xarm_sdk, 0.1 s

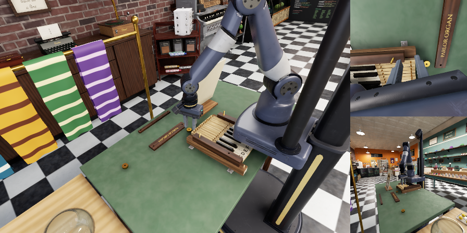R 326 268 131, 0 0 -100, 97 23 0, 30. Base. Camera -102 782 712, 56 -55 -61, -73 -68 -6
arm.set_servo_cartesian([326.4, 268.1, 131.0, -179.9, -0.2, 103.1])
arm.set_gripper_position(234)
base.move(0.0, 0.0, 0.0)

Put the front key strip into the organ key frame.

arm.set_servo_cartesian([363.5, 271.9, 125.3, -179.9, -0.2, 78.1])
base.move(-0.2, -0.1, 0.0)
